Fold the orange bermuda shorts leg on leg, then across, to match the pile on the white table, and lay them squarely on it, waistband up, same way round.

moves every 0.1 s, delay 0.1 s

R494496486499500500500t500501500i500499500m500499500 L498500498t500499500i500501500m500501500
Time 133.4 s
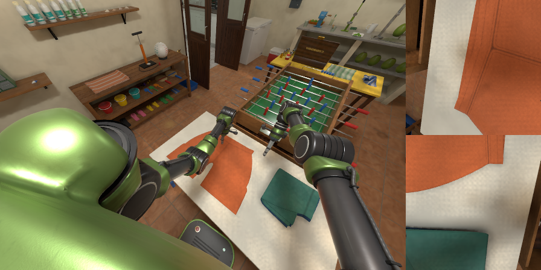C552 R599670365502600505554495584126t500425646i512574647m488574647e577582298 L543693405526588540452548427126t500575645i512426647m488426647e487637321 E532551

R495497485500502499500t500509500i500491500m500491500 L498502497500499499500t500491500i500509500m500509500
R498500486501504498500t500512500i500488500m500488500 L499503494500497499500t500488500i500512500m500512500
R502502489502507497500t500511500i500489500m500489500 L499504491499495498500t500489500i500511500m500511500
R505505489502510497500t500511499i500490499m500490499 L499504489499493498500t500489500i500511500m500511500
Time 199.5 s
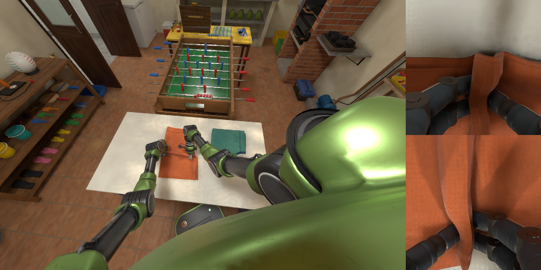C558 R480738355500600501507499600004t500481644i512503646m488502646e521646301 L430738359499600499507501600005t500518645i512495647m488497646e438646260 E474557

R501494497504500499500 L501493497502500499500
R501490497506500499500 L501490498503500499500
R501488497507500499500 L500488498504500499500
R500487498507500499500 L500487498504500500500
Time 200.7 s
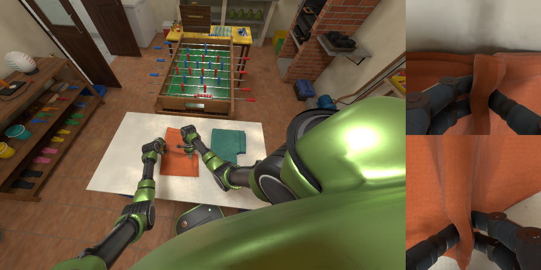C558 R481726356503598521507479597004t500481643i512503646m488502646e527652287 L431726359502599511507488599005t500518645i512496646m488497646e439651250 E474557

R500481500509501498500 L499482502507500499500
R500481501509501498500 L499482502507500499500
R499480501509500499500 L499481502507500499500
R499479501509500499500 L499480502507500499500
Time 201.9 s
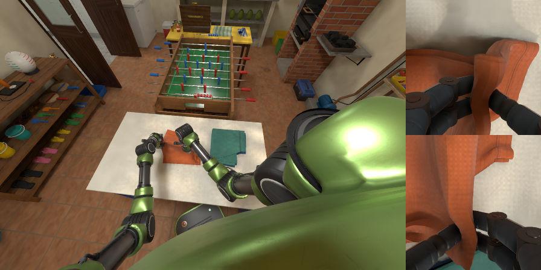C558 R481705360508586550506450586004t500482643i512503646m488502647e531655278 L431707364505594534507465594004t500518645i512496646m488497646e440654240 E474557

R499477503509501498500 L500478505508500498500
R500477503509501498500 L499479505507501498500
R500478503509501498500t500526487 L499479505507501499500
R500478503510501499500 L499479505507501499500
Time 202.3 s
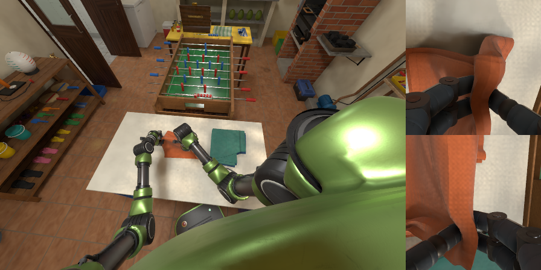C558 R481698362509581558506441581003t500482643i512503646m488502647e532656276 L431699367507591542507458590004t500518645i512496646m488497646e440654239 E474557

R499478503509501499500 L499478505508501499500
R499479503509501498500 L500479505508501499500
R499479503509501498500 L499479505508501499500
R499479503509501498500 L500480506508501499500
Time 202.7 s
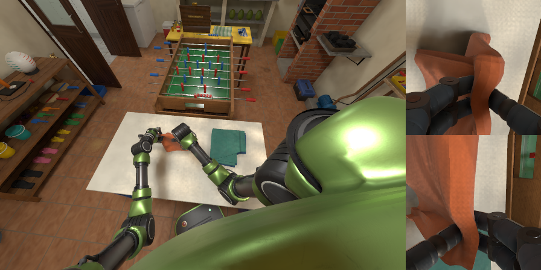C558 R481691364511574566505433574003t500482643i512503646m488502647e532656275 L431692369509587549508450587004t500518645i512496646m488497646e440655238 E474557

R500479503509501499500 L499480506507501498500
R499480503508501499500 L500481506507501498500
R499481503508501499500 L499481505507501499500
R499482503508502498500 L500482505507501499500
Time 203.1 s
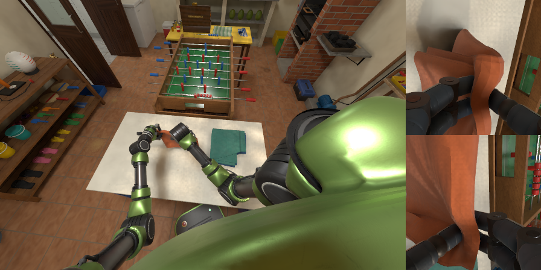C558 R481684365513568573505427568003t500483642i512503646m488502647e532656274 L431686372511583555508444582004t500518645i512496646m488497646e440654238 E474557

R499482502508502498500 L499482505507501499500
R499482502507502499500 L499483505506501499500
R499483502507501499500 L499483505506501499500
R499484502507501499500 L500484504506501499500
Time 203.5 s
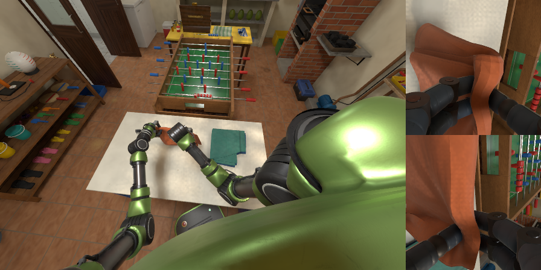C558 R481678367516561578505421561003t500483642i512503646m488503647e532656274 L431680374512579561508438578004t500518645i512496646m488497646e439654239 E474557

R500485502507501498500 L500485504506501499500
R500486501506501498500 L500486504505501499500
R500486501505501499500 L499487504505501499500
R499487501505501499500 L499488504505501499500
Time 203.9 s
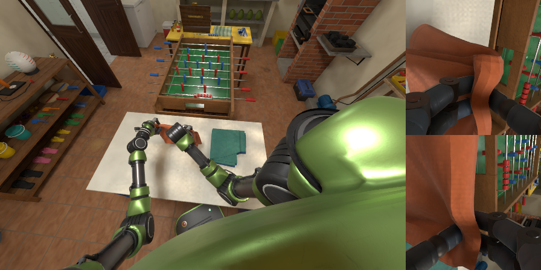C558 R481673368517555581504417556003t500483642i512504646m488503647e531656274 L432675376514575565508434575004t500518645i512496646m488497646e439654239 E474557

R499488501505501499500 L499489503505501499500
R499490500505501499500 L499489503504501499500
R499491500504501499500 L499490502504501499500
R499494499
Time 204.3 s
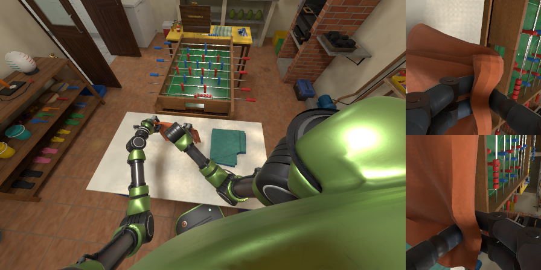C558 R481669369519551584504414551003t500483642i512504646m488503647e531656274 L432672378515572568509430571004t500518645i512496646m488497645e439654240 E474557

R499496499 L499496499
hold
hold
hold
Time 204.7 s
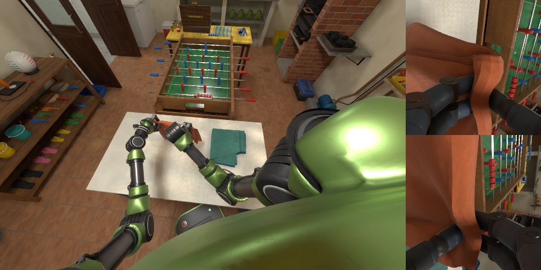C558 R481667370519550585504413550003t500483642i512504646m488503647e530656274 L432670379516570569509429570004t500518645i512496646m488497645e439654240 E474557

hold
hold
hold
L499499498
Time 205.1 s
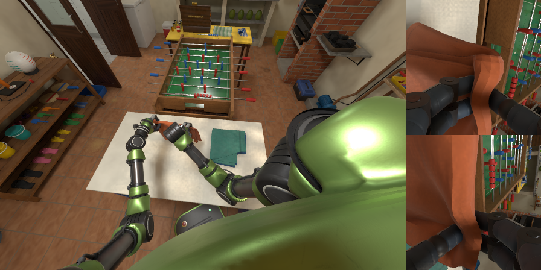C558 R481667370519550585504413550003t500483642i512504646m488503647e530656274 L432670379516570569509429570004t500518645i512496646m488497645e439654240 E474557

hold
hold
hold
hold
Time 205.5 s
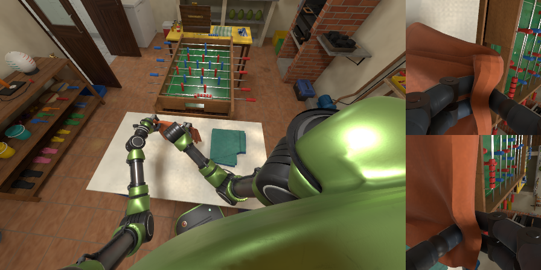C558 R481667370519550585504413550003t500483642i512504646m488503647e530656274 L432670379516570569509429570004t500518645i512496646m488497645e439654240 E474557

hold
hold
B501501496
B502503489
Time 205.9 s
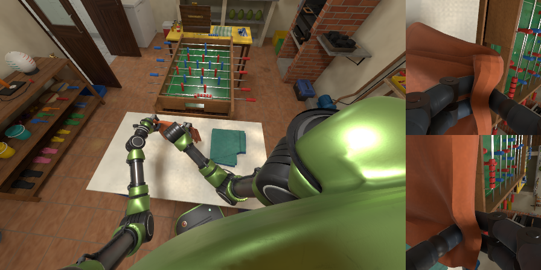C558 R481667370519550585504413550003t500483642i512504646m488503647e530656274 L432670379516570569509429570004t500518645i512496646m488497645e439654240 E474557

B504506479
B505509470
B507512461
B509515453
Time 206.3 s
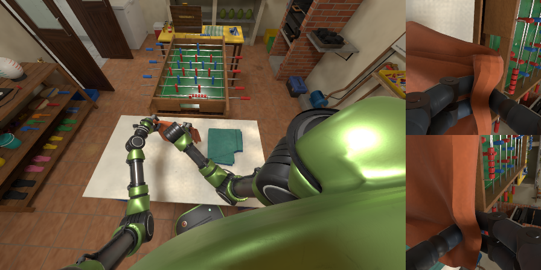C558 R481668369519550585504413550003t500483642i512504646m488503647e529656275 L431670379516571569509429570004t500518645i512496646m488497645e438654239 E474557

B510517446
B511519439
B512520432
B514522426
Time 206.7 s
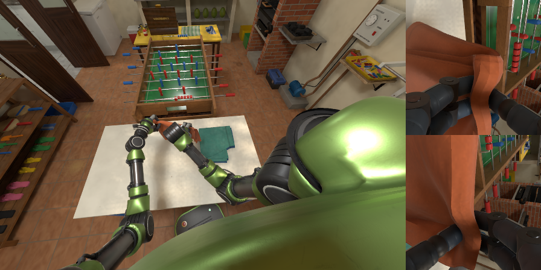C558 R481667369519550585504413550003t500483642i512504646m488503647e530656275 L432670378516570569509429570004t500518645i512496646m488497645e439654238 E474557

L500500498 B514523422
B515524419
B516525415
B517526414
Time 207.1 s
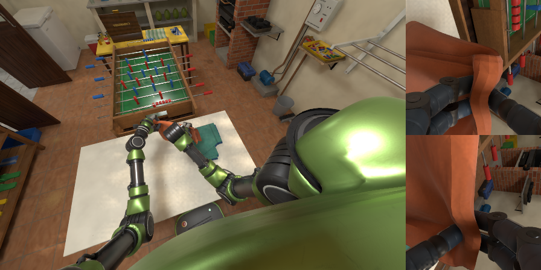C558 R481667370519550585504413550003t500483642i512504646m488502647e530655275 L432670379516570569509429570004t500518645i512496646m488497646e439654238 E474557

B517526414
B517526414
B517524415
B517526415
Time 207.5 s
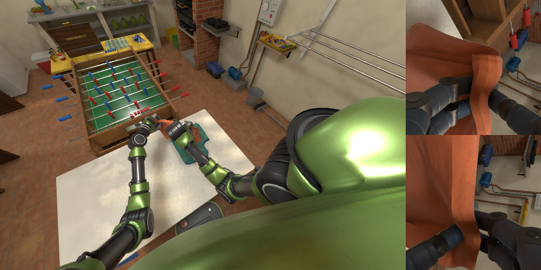C557 R484667375520549585503413550003t500483642i512504646m488502647e535656283 L435670384516570569508429570004t500518644i512496647m488497646e444653247 E474557

B517526419
B514522426
B512519431
B511517437
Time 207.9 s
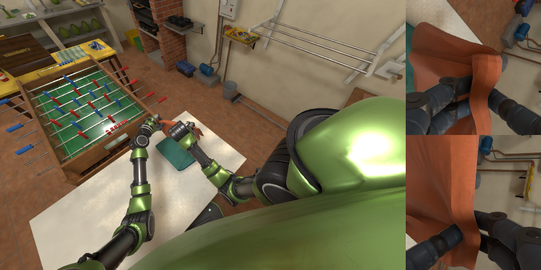C558 R487667372519550585504413550003t500483642i512504646m488502647e538656278 L438670381516570569509429570004t500517644i512496647m488497646e446654243 E474557

B511516444
B510514452
B508512460
B506510468
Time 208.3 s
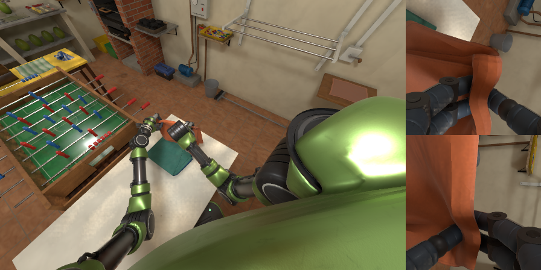C558 R487668373519550585503413550003t500483642i512504646m488502647e539656278 L438671382516570569508429570004t500517644i512496647m488497646e447653244 E474557

B504507477
B502504486
hold
hold
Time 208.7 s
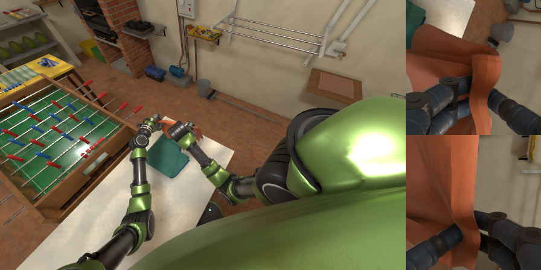C558 R487667373519550585504413550003t500483642i512504646m488502647e538656278 L437670382516570569509429570004t500517644i512496647m488497646e446654245 E474557

hold
hold
hold
hold
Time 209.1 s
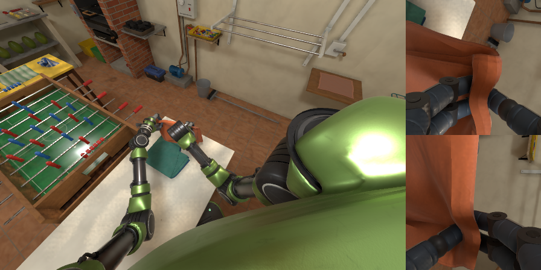C558 R487667373519550585504413550003t500483642i512504646m488502647e538656278 L437670382516570569509429570004t500517644i512496647m488497646e446654245 E474557

Li500525485
hold
hold
hold
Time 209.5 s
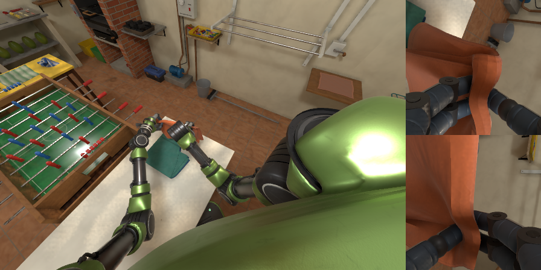C558 R487667373519550585504413550003t500483642i512504646m488502647e538656278 L437670382516570569508429570004t500517644i512496647m488497646e446654245 E474557

R502500499
hold
hold
hold
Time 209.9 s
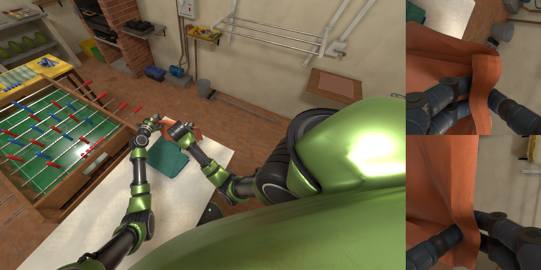C558 R487667373519550585504413550003t500483642i512504646m488502647e538656278 L437670382516570569508429570004t500517644i512496647m488497646e446654245 E474557

hold
hold
hold
hold
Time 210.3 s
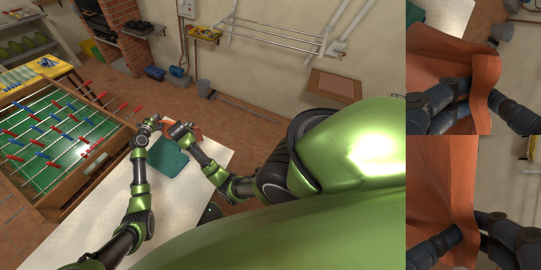C558 R487667373519550585504413550003t500483642i512504646m488502647e538656278 L437670382516570569508429570004t500517644i512496647m488497646e446654245 E474557

hold
hold
hold
hold
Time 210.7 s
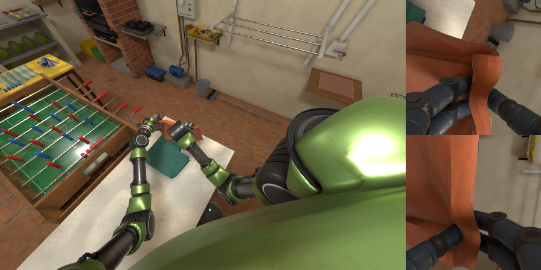C558 R487667373519550585504413550003t500483642i512504646m488502647e538656278 L437670382516570569508429570004t500517644i512496647m488497646e446654245 E474557

hold
hold
hold
hold
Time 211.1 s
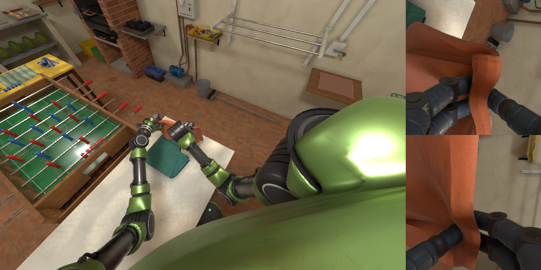C558 R487667373519550585504413550003t500483642i512504646m488502647e538656278 L437670382516570569508429570004t500517644i512496647m488497646e446654245 E474557

hold
hold
hold
hold
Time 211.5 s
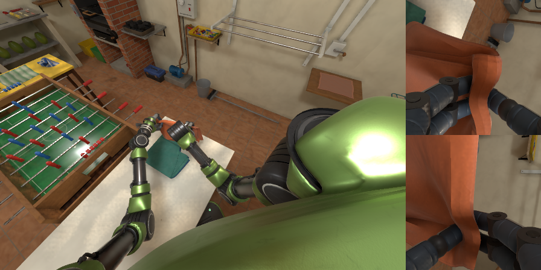C558 R487667373519550585504413550003t500483642i512504646m488502647e538656278 L437670382516570569508429570004t500517644i512496647m488497646e446654245 E474557

hold
hold
hold
hold
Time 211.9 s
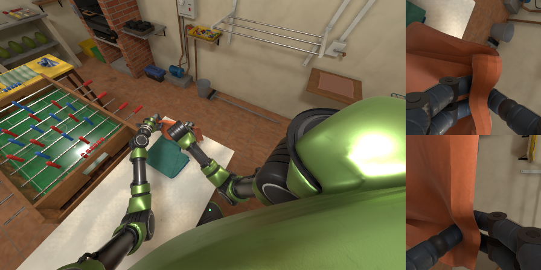C558 R487667373519550585504413550003t500483642i512504646m488502647e538656278 L437670382516570569508429570004t500517644i512496647m488497646e446654245 E474557

hold
hold
hold
hold
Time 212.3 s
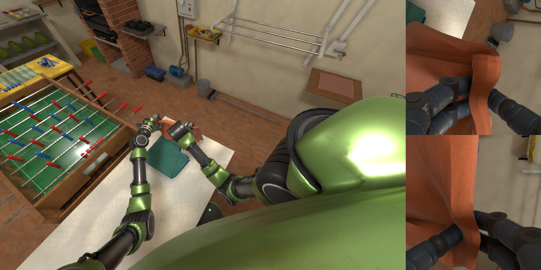C558 R487667373519550585504413550003t500483642i512504646m488502647e538656278 L437670382516570569508429570004t500517644i512496647m488497646e446654245 E474557

hold
hold
hold
hold
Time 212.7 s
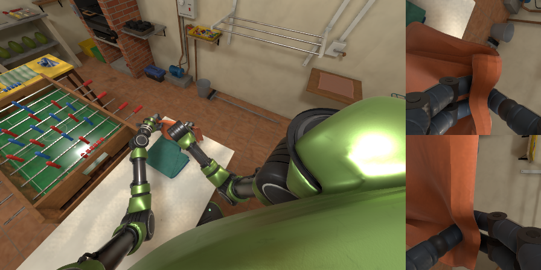C558 R487667373519550585504413550003t500483642i512504646m488502647e538656278 L437670382516570569508429570004t500517644i512496647m488497646e446654245 E474557

hold
hold
hold
hold
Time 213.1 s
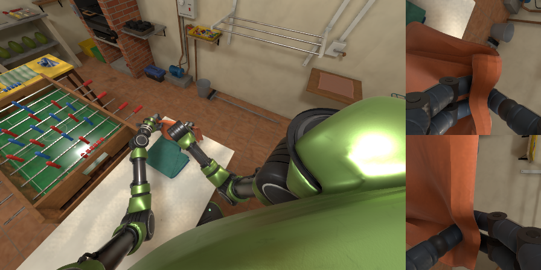C558 R487667373519550585504413550003t500483642i512504646m488502647e538656278 L437670382516570569508429570004t500517644i512496647m488497646e446654245 E474557

hold
hold
R501500500500501500500 L501499502500501500500
R499500501500503501500 L500499505500502501500
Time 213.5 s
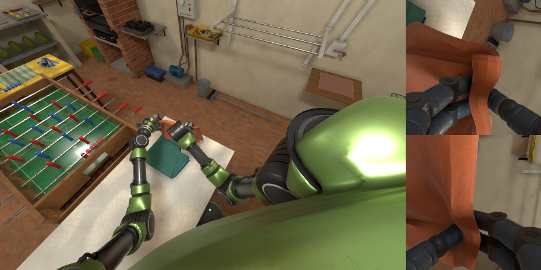C558 R487667373519550585504413550003t500483642i512504646m488502647e538656278 L437670382516570569509429570004t500517644i512496647m488497646e446654245 E474557

R497500502500504501500 L499499507499504501500
R497501503500504500500 L499499508499504501500
R497501503500504500500 L499498509499504500500
R497501503500504500500 L499499510500504500500
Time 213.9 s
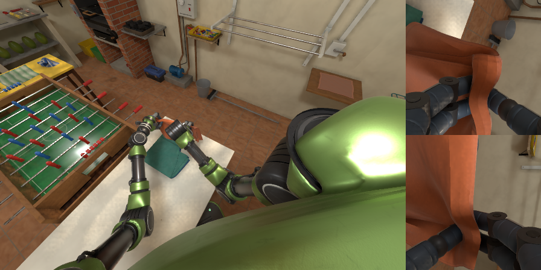C558 R485667374522550584506413550003t500483642i512504646m488502647e536655279 L437670385518571568511430570004t500517644i512496647m488497646e445653248 E474557

R497500503500504501500 L499499510500504500500
R497501502499504500500 L498499510500505500500
R497500503499505500500 L498499510499505500500
R496501503499505500500 L498499510499505501500
